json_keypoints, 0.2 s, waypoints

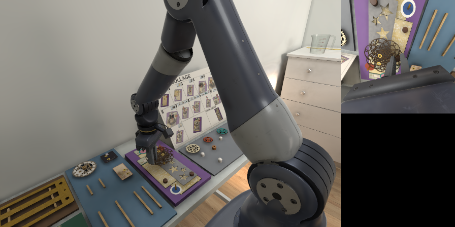R 468 41 78, 0 0 -100, -51 86 0, 15. Base. Camera -15 310 537, 71 -54 -46, -63 -77 -7
{"arm": {"points": [468.5, 40.4, 197.8, 476.9, 25.9, 77.7, 459.3, 55.6, 77.9]}, "base": [0.0, 0.0, 0.000]}

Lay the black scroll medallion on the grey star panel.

{"arm": {"points": [468.0, 40.1, 192.3, 472.7, 31.8, 72.2, 462.5, 49.0, 72.3]}}
